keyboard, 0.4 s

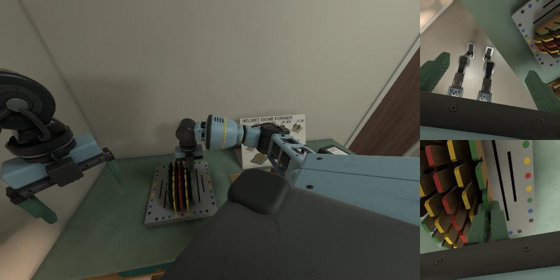R -88 473 459, 0 100 4, 99 0 16, 5. L -260 266 181, 0 100 0, 66 0 75, 110. Base. Head -49 34. Camera 624, 0 56 83, 100 0 0

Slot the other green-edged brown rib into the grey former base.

R> f6 k1 x5
